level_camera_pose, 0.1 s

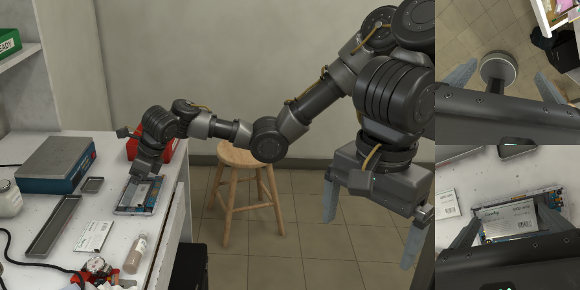R -233 629 897, -42 90 -4, 7 8 99, 110. L 201 382 430, 0 100 0, -65 0 76, 110. Camera 656, 0 49 87, 100 1 0
R442657474458590496507508599110 L550595357500600500435500576110

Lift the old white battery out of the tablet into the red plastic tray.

R442658474 L550595358
